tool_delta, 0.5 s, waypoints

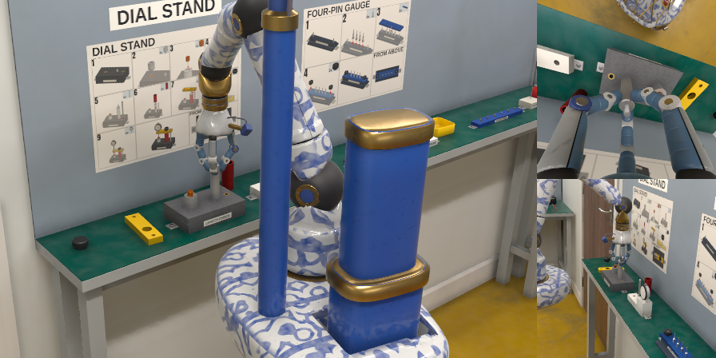R -109 773 1732, -1 100 -1, -90 -1 -44, 15, tips 0 -15 145, 14 7 145, -13 9 146. Base. Camera 895, 1 42 91, 100 -2 0

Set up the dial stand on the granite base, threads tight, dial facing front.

R500500499500500630499t500523486i469486477m530481476 B500500500
